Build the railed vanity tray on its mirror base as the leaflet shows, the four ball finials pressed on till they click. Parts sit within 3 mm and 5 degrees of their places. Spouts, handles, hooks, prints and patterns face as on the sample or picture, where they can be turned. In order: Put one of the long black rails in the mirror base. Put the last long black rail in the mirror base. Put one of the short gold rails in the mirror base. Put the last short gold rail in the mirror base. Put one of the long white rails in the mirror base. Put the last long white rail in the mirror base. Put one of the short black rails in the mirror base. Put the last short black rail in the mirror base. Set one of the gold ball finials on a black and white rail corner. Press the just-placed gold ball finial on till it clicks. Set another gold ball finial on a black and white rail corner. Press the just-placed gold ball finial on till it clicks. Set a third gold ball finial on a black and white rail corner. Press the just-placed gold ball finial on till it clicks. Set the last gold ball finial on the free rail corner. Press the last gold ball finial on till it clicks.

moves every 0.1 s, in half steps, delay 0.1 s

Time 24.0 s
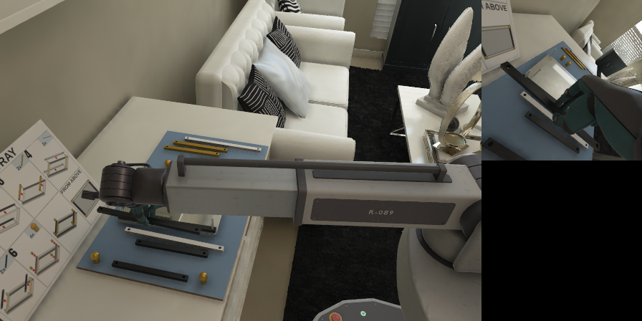C539 R447685421503600497516502599011t515534622i524561623m507559623r492530568l483531561e467636400

R529506619500496500500
R529506619500496500500
R530506621500496500500
R530504621500496500500
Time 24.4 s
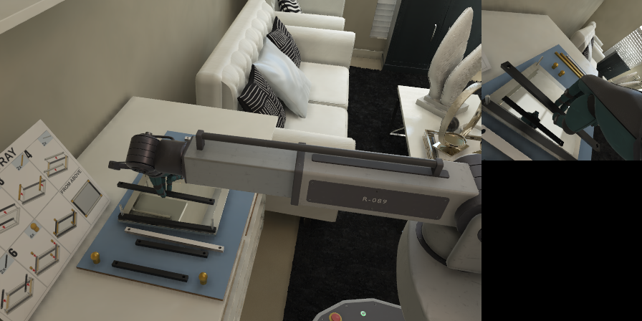C539 R454685446503600496513503599011t515534622i524561623m507559623r492530568l483531561e474637422

R527506611
R525508601502498499500
R521512583
R514518562500498500500
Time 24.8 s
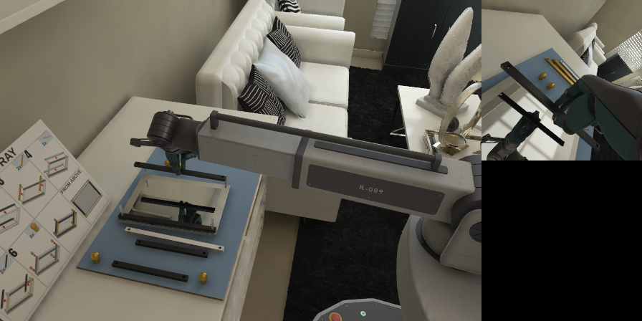C539 R460685469504600496511503599011t515534622i524561623m507559623r492530568l483531561e480637442

R507518539
R501510517
hold
hold
